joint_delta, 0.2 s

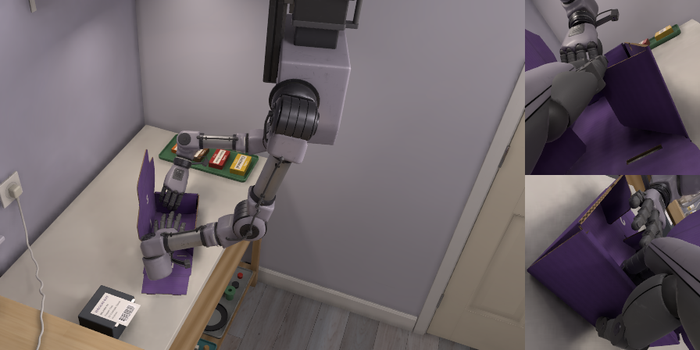R joints -1 -7 88 38 -76 -105, 405 -93 29, 29 12 -95, -5 99 11, 19, tips 16 32 123, 22 67 125, 5 66 125, -12 65 121, -31 62 109. L joints 9 2 61 71 -83 -102, 369 80 5, -6 -50 -86, -11 86 -49, 27, tips 48 -106 74, 30 -143 97, 5 -153 102, -20 -145 97, -44 -122 86. Torso joints 679. Base. Camera 112 1337 1380, -1 -77 -64, -100 -5 7

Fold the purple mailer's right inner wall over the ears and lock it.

R499516493524512479485t503525490i499482495m500493498r500498500l500497500 L502500484503500492501t503501500i499500500m500499500r500500500l501501502 T499 B500500500
